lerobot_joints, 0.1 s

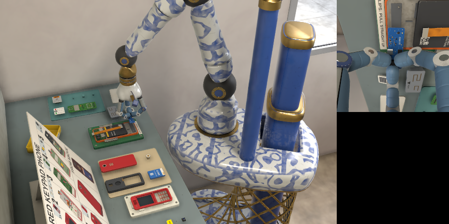R joints -3 10 1 133 -2 37 5, 377 21 44, 0 -1 -100, 100 1 0, 7, tips 0 -11 133, 10 5 133, -10 6 133. Torso joints 449. Base. Camera -25 1241 1000, 17 -79 -59, -98 -21 0
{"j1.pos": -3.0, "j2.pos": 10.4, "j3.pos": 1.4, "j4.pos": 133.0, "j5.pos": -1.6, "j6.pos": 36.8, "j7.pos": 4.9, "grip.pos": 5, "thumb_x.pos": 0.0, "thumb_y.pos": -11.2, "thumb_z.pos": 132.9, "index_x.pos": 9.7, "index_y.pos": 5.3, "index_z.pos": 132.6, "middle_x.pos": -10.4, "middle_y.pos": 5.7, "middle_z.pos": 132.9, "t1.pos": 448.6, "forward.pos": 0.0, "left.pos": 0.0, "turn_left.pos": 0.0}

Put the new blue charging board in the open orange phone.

{"j1.pos": -5.0, "j2.pos": 11.3, "j3.pos": 2.7, "j4.pos": 134.6, "j5.pos": -1.4, "j6.pos": 34.8, "j7.pos": 7.1, "grip.pos": 0, "thumb_x.pos": 0.0, "thumb_y.pos": -4.3, "thumb_z.pos": 128.5, "index_x.pos": -0.1, "index_y.pos": 0.3, "index_z.pos": 125.4, "middle_x.pos": -1.3, "middle_y.pos": -0.2, "middle_z.pos": 126.6, "t1.pos": 448.5, "forward.pos": 0.1, "left.pos": -0.1, "turn_left.pos": 0.0}
